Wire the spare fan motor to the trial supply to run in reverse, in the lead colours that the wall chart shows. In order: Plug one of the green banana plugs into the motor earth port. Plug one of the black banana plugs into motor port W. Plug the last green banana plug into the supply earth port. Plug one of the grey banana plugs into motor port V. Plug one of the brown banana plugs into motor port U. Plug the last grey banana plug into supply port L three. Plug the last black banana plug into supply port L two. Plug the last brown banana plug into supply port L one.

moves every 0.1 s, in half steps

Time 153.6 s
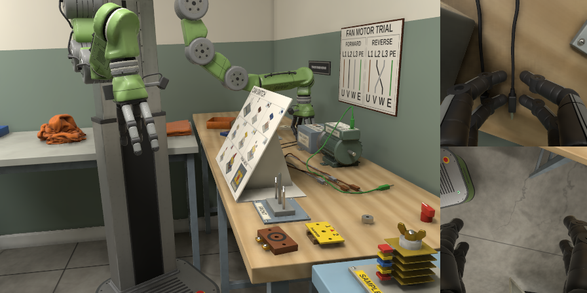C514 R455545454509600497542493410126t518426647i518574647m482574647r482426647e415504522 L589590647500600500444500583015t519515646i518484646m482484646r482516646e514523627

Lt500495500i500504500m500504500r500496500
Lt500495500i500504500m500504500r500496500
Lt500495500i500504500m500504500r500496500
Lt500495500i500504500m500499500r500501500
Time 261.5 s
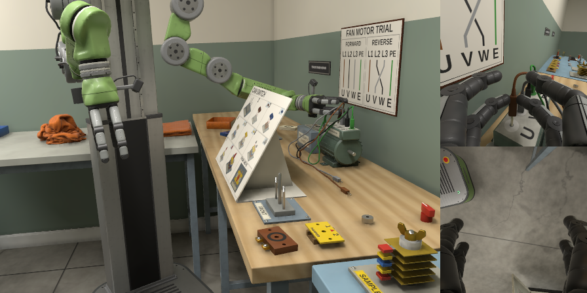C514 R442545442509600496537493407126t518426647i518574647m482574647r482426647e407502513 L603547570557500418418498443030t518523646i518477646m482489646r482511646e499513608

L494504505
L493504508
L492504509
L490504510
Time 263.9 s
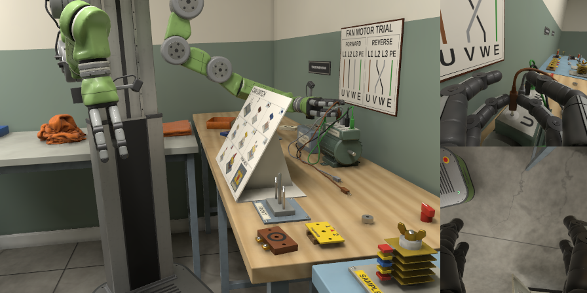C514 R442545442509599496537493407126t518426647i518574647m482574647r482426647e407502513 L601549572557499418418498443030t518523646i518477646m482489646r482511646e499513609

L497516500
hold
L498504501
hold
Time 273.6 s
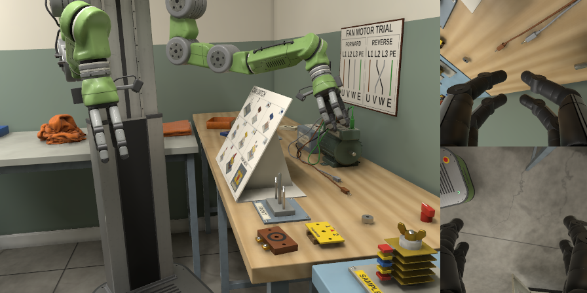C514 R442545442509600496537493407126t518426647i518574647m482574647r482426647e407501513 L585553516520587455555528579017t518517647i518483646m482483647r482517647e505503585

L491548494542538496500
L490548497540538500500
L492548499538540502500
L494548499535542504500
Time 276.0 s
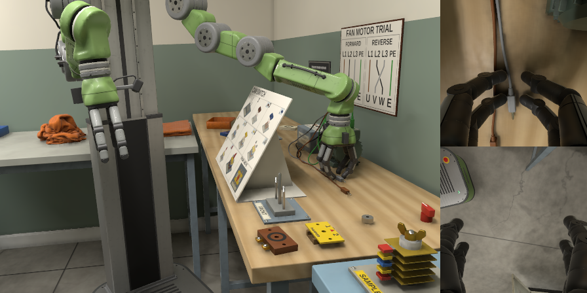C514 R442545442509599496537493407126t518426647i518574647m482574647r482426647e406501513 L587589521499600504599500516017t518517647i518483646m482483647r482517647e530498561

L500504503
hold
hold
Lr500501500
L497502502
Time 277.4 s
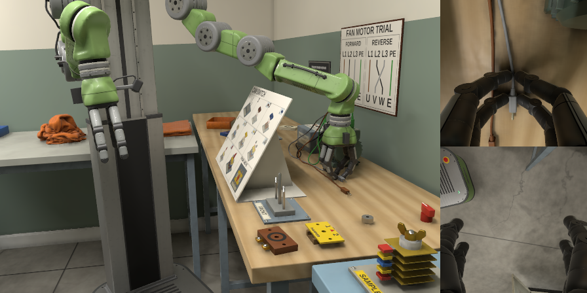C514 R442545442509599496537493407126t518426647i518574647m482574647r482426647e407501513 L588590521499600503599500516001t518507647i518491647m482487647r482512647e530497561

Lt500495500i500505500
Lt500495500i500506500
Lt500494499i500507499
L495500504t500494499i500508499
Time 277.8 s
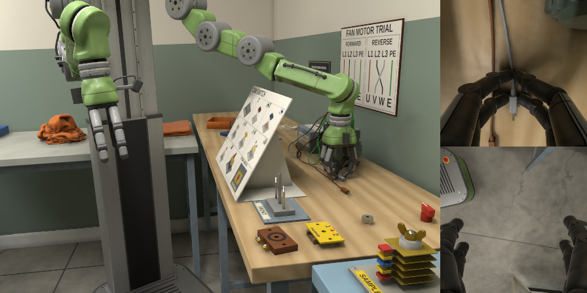C514 R442545442509599496537493407126t518426647i518574647m482574647r482426647e407501513 L587590521499600503599500516000t518505648i518492648m482487647r482514647e530497561

L495494504t500489495i500515493m500512495r500488495
L492484503t500474484i500536476m500534480r500467481
L491466502t500462471i500550455m500548462r500452463
L490456503t500459466i500553448m500550456r500450457
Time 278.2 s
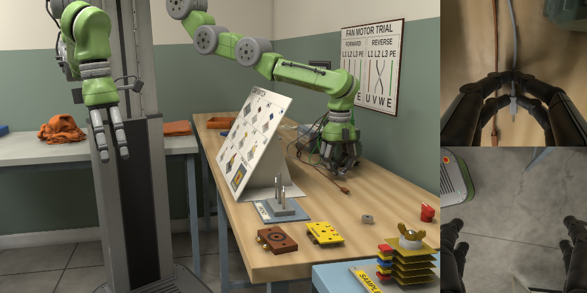C514 R443545442509600496537493407126t518426647i518574647m482574647r482426647e407501513 L587587521499600503599500516000t518504648i518494647m482489646r482511646e528498562

L490468503t500460467i500551450m500549457r500451458
L494486502
L498496501500500500500
hold
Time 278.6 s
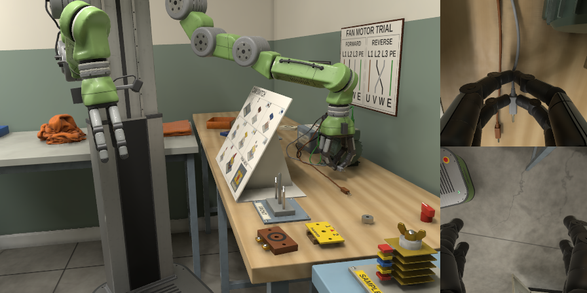C514 R442545442509599496537493407126t518426647i518574647m482574647r482426647e407501513 L586583521499600503599500516000t518504648i518494647m482489646r482510645e527498563

hold
L497498502
hold
L488488501501494502500
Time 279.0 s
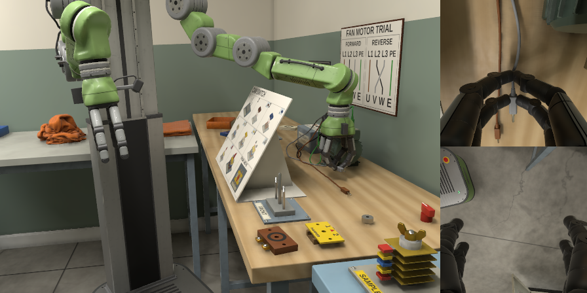C514 R443545442509600496537493407126t518426647i518574647m482574647r482426647e406501513 L586583521499600503599500517000t518504648i518494647m482489646r482510645e527498563

L479472498504484505500
L465452496506470508500e491488494
L455434496511458512500e488490494
L450426499513450515500e492486493
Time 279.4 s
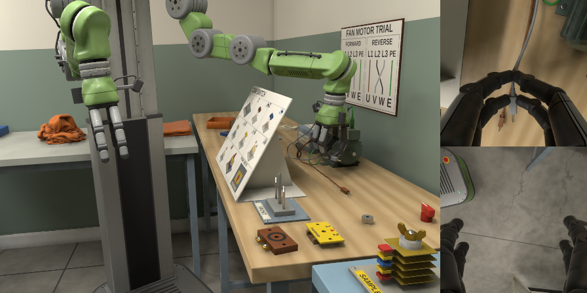C514 R443545442509600496537493407126t518426647i518574647m482574647r482426647e406501513 L578572520491599508591505540000t518504648i518494647m482489646r482510645e524496563

L451426504513448515500
L456430508512446513500e499474498
Re502502496 L461436511512446513500e501476502
L468440514512444513500
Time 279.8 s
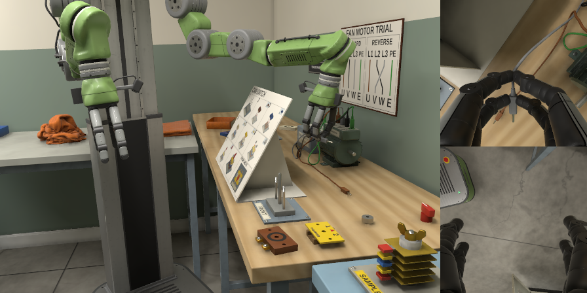C514 R442545442509600496537493407126t518426647i518574647m482574647r482426647e406501513 L570559521481598510572507569000t518504647i518494647m482489646r482510645e522492563

L471442519512444513500e506474508
Re502504496 L475446523511444512500e502482513
L479450525512446509500
Re502502496 L483452527510444507500e500472520
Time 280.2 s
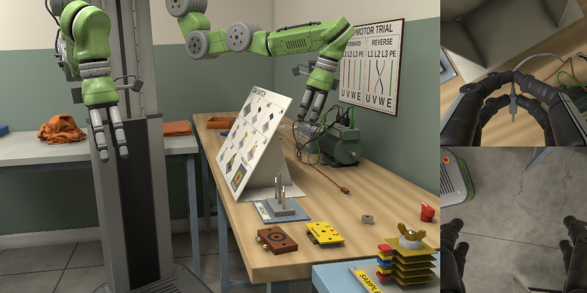C514 R443545442509600496537493407126t518426647i518574647m482574647r482426647e407501513 L565547525469595507534504594000t518504648i518494647m482489646r482510645e522486567

L485456531510444507500
L491458532508444507500e499486526
Re502504496 L494462536508444507500e497492530
Re502506496 L497466540508444504500e494494532
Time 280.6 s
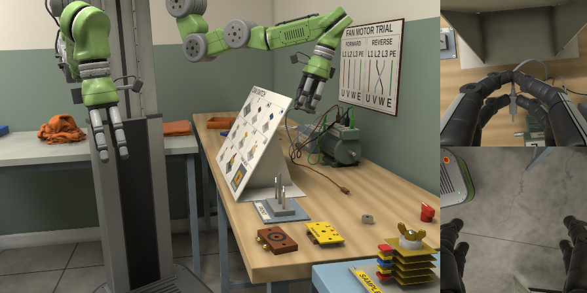C514 R442545442509599496537493407126t518426647i518574647m482574647r482426647e407502513 L563539532464593498494499600000t518504648i518494647m482489646r482510645e520484573

L501468542508446504500
L503472545505444504500e489494535
L506472548504444502500e486504538
L508476551503444500500e484510539
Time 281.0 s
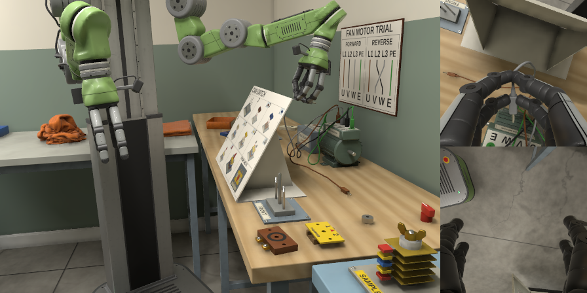C514 R442545442509600496537493407126t518426647i518574647m482574647r482426647e407503513 L565533541466593487455496589000t518503647i518494647m482489646r482510645e517483582

L512478553502444499500e481510539
Re500492500 L515482558500444497500e481518539
L519482560499446496500e481520539
L522486563496446495500
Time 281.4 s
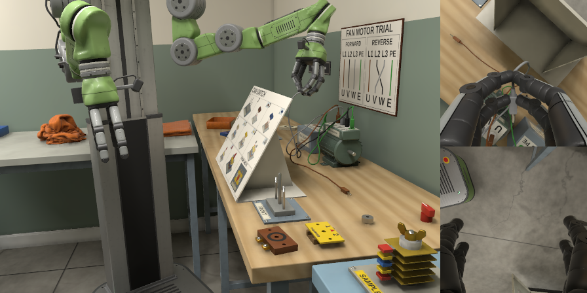C514 R443545442509599496537493407126t518426647i518574647m482574647r482426647e407502513 L568529551475594476426497567000t518503647i518494647m482489646r482510645e512486590

L521490566494446495500
L524492569492446493500
L526494573490446493500
L530498575488446491500
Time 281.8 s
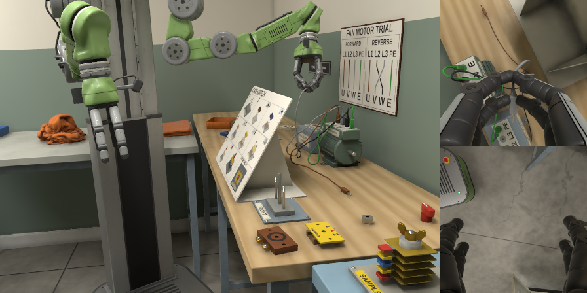C514 R442545442509600496537493407126t518426647i518574647m482574647r482426647e407502513 L575528567494592462404505528000t518503647i518494647m482489646r482510645e506491599

L531502576485448489500
L532506578483450487500
L532508578479450485500
L532512578477452485500
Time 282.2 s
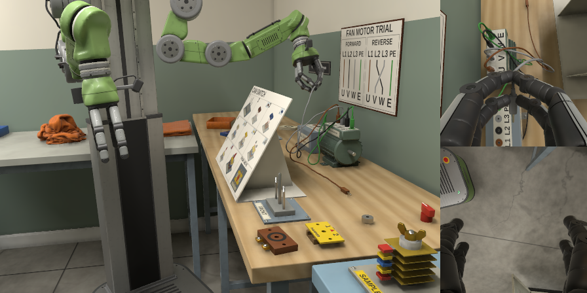C514 R443545442509600496537493407126t518426647i518574647m482574647r482426647e407502513 L583529583519585451402515489000t518503647i518494647m482489646r482510645e500499605

L534516577475454483500
L533520575471456481500
L532524571467458479500
L529528566466462478500
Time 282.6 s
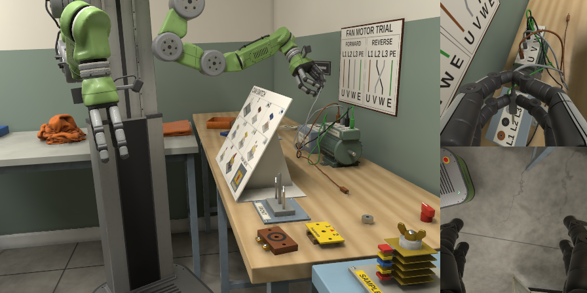C514 R442545442509600496537493407126t518426647i518574647m482574647r482426647e407502513 L591533598546569444413521456000t518503647i518494647m482489646r482510645e493507609

L527530560465464476500
L522534551462466476500
L519538543459466475500
L514542532459468475500
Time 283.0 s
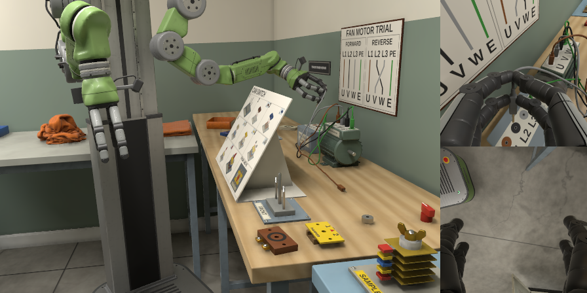C514 R442545442509600496537493407126t518426647i518574647m482574647r482426647e407502513 L597539608567547442428520433000t518503647i518494647m482489646r482510645e486515610

L507546520458472474500
L501550504457474472500
L494554492457474472500
L490550483462476476500
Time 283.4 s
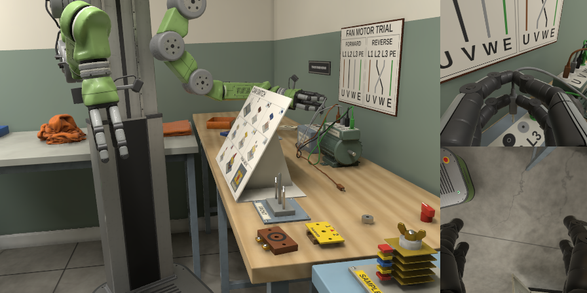C514 R442545442509600496537493407126t518426647i518574647m482574647r482426647e407502513 L598550609585512449448506415000t518503647i518494647m482489646r482510645e479524607

L486540478471482481500
L489524481482488489500
L493510490491494494500
hold
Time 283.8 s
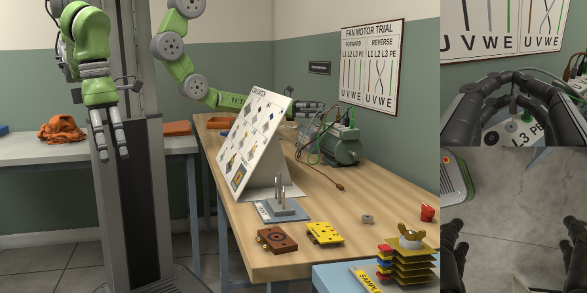C514 R442545442509600496537493407126t518426647i518574647m482574647r482426647e407502513 L596554606589500455455500411000t518503647i518494647m482489646r482510645e475528604

hold
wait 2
L496504505502502499500
L495510506503502498500
L498512504503502498500
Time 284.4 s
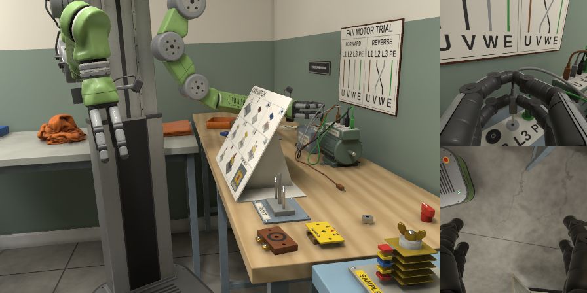C514 R442545442509600496537493407126t518426647i518574647m482574647r482426647e407502513 L596555607589500454454501411000t518503647i518494647m482489646r482510645e476528604

L503510500
L506508498
L505506496
L503506498
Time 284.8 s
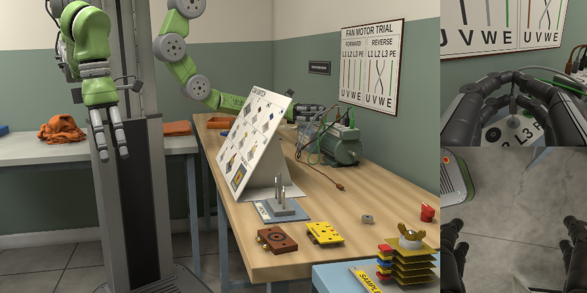C514 R442545442509600496537493407126t518426647i518574647m482574647r482426647e407502513 L597558606589500453453502412000t518503647i518494647m482489646r482510645e477529605

hold
L497504502
L495508504
L494510505
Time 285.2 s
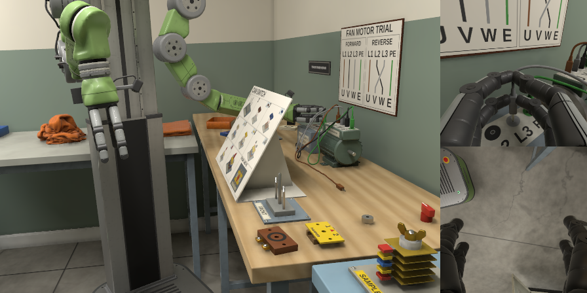C514 R442545442509599496537493407126t518426647i518574647m482574647r482426647e407502513 L597559607589500454454502411000t518503647i518494647m482489646r482510645e478529605

L494510505
hold
hold
hold
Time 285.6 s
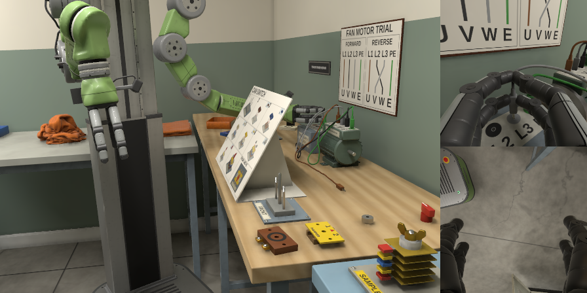C514 R442545442509599496537493407126t518426647i518574647m482574647r482426647e407502513 L596559607589499454454502411000t518503647i518494647m482489646r482510645e478529605

L497514500
L497522500
L498528501
L498530501
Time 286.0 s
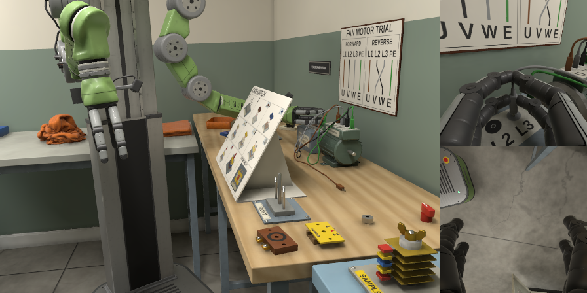C514 R442545442509599496537493407126t518426647i518574647m482574647r482426647e407502513 L596561607589498454454503411000t518502647i518494647m482490646r482510645e478530606

L499538498501500504500
L502540499
L500538500m500549458
L502540499t500462469
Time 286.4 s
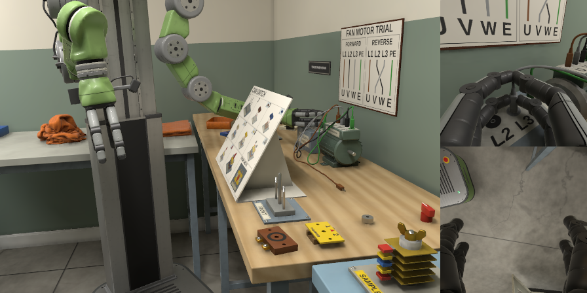C514 R441545441510599496537493407126t518426647i518574647m482574647r482426647e407502512 L596563607588498453454503411000t518502646i518494647m482490645r482510645e480530606

hold
L502530499
L500514500
L500500500
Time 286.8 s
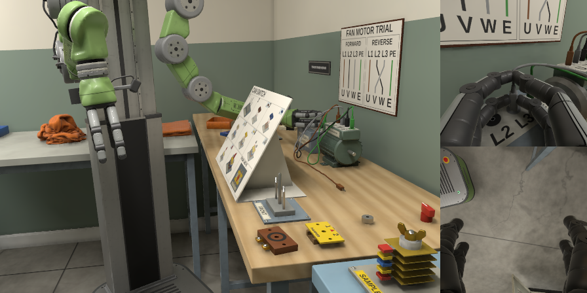C514 R442545442510599496537493407126t518426647i518574647m482574647r482426647e407502513 L596563607589499453454503412000t519502646i518494647m482490645r482510645e480530606

L500498500
hold
hold
hold
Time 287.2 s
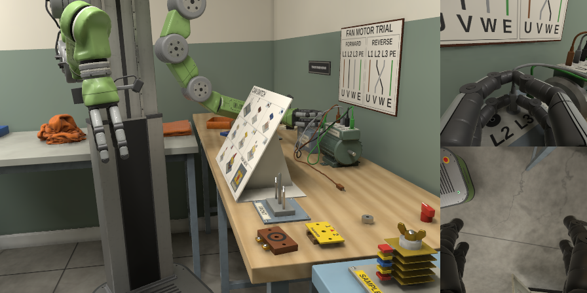C514 R443545442509600496537493407126t518426647i518574647m482574647r482426647e407502512 L596563607589500454454502411000t518502646i518494647m482490645r482510645e478530606

Lt500491492i500522485m500518490r500483490
Lt500523502i500488500m500491498r500509498
Lt500538506i500477506r500509498
Lt500538506i500477507m500490498r500510498
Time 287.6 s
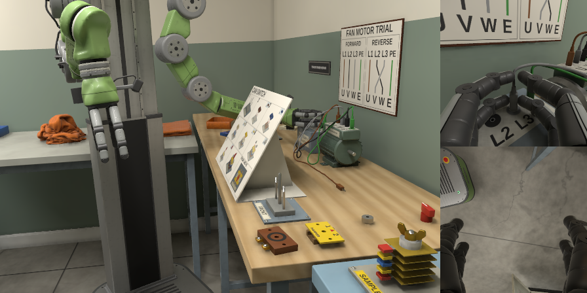C514 R442545442509600496537493407126t518426647i518574647m482574647r482426647e407502513 L596563607589500454454502411016t518521649i518488647m482486644r482515643e478530606

Lt500538500i500476505m500490501r500511501
Lt500531495i500478501m500496502r500504502
Li500480500m500500503r500499503
Li500481498
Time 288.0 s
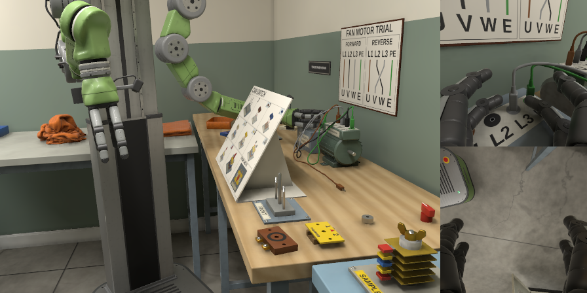C514 R442545442509600496537493407126t518426647i518574647m482574647r482426647e407502513 L596563607589500454454502411081t519560649i518463652m482477645r482523645e478530606

Li500483497
Li500484496
Li500485495m500501500
hold
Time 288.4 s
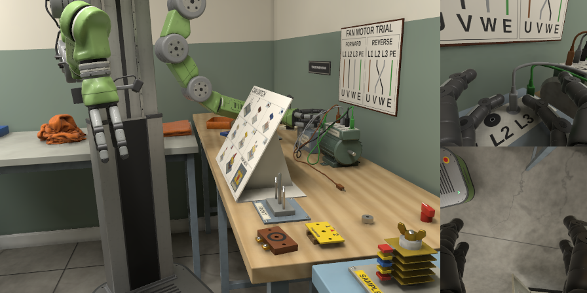C514 R442545442509600496537493407126t518426647i518574647m482574647r482426647e407502513 L596563607589500454454502411110t519566647i518441649m482480646r482520646e478530606

L497498502t500491500i500496498m500501500r500499500
L484496509t500482499i500505499
L472494516t500479499i500512500
L464490519t500482499i500512500
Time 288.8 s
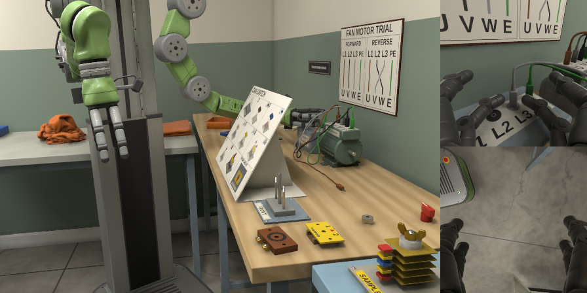C514 R443545442509600496537493407126t518426647i518574647m482574647r482426647e407502513 L594563608589500454454502411093t518550646i518441646m482481646r482519646e476530605

L465482523503500498500t500486500i500512500
L481458541517498493500t500487500i500512500
L502438560532496486500t500488500i500512500
L513432565544494485500t500488500i500512500
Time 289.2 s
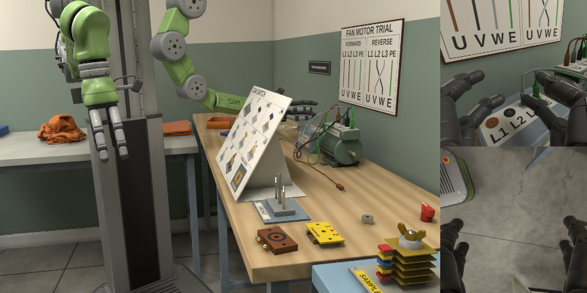C514 R442545442509599496537493407126t518426647i518574647m482574647r482426647e407502513 L590555617589501455455515412061t518533646i518456647m482481646r482519646e474528604

L515438561551494488500t500489500i500512500
L512448553554496495500t500489500i500512500
L510456545554500500500t500496500i500512500
L509466536554502505500t500496500i500512500
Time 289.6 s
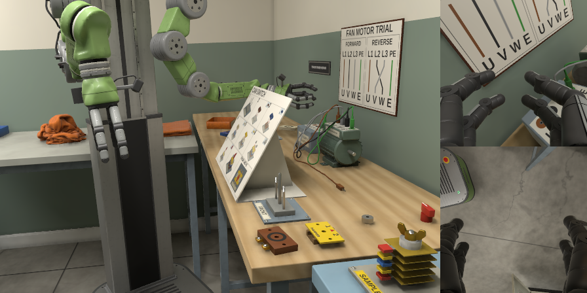C514 R443545442509600496537493407126t518426647i518574647m482574647r482426647e407502513 L592545627591512459459546421037t518521646i518468647m482481646r482519646e476526605

L509472528554504510500t500501500
L509482523552506514500t500492498i500508498m500511497r500489497
L507488520549508516500t500499500i500502500m500501500r500500501
L506494518549510519500t500499500i500504500m500502500r500498500
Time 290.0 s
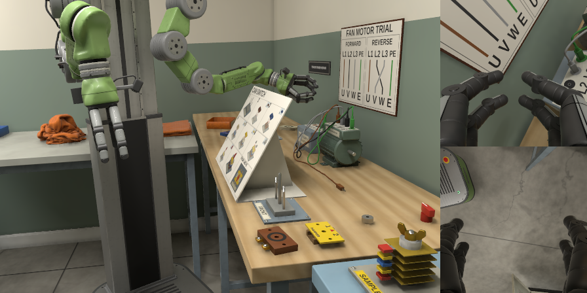C514 R442545442509600496537493407126t518426647i518574647m482574647r482426647e407502512 L594541633587533465452569446022t518517646i518479646m482485645r482515645e480523608

Re500502500 L505496516550512521500t500503501i500502501m500495501r500505501e525476514
L503502515548516522500
L501506514548520522500m500497501
L501510514545522521500
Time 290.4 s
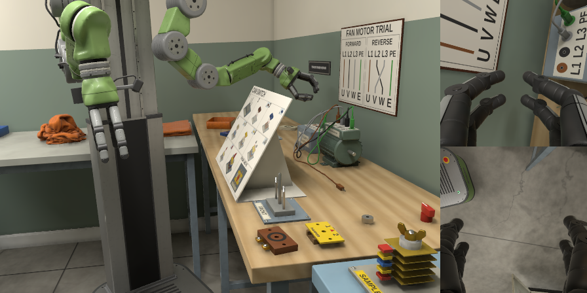C514 R442545442509600496537493407126t518426647i518574647m482574647r482426647e407502512 L595542637576560473435574482022t518519646i518481647m482482646r482518646e485519611

L499512513545522521500
L499516513544524520500
L498518514544526520500
L495520516543528518500
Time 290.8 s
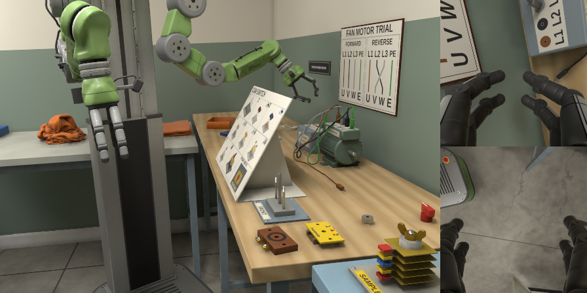C514 R443545442509600496537493407126t518426647i518574647m482574647r482426647e407502512 L595546640562577484425564518022t518519646i518481647m482481647r482519646e491517613

L495522516543532518500
L493526518540534518500
L491528519539534513500
L491530522538536512500
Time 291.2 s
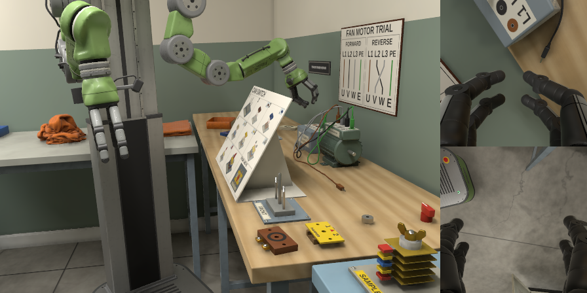C514 R443545442509600496537493407126t518426647i518574647m482574647r482426647e407502512 L594552644549587496427544553022t518519646i518481647m482481647r482519646e496517614

L491532524537536510500
L492528523530530508500
L493520520524524505500
L494510512512514503500
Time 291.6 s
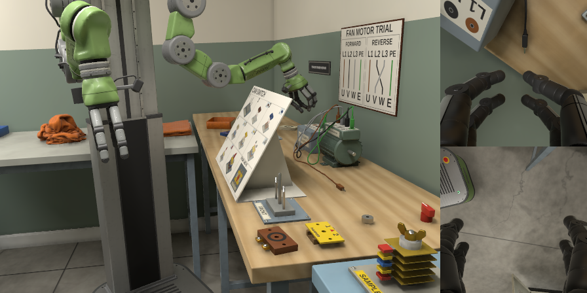C514 R443545442509600496537493407126t518426647i518574647m482574647r482426647e407502512 L592558649544590505440525576022t518519646i518481647m482481647r482519646e497519614

hold
hold
hold
B502497500
